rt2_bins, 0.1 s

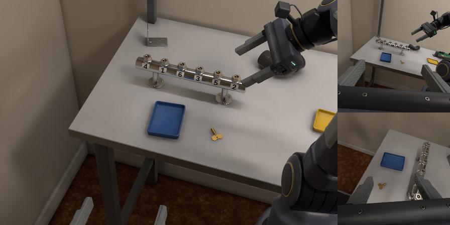R 257 -408 205, 73 18 -66, 38 -91 16, 80. L 360 47 255, 9 -98 -18, -99 -12 13, 110. Camera 185 394 894, 20 -65 -73, -95 -31 2

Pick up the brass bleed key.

0 126 136 118 112 142 147 143 128 128 128 128 128 128 0
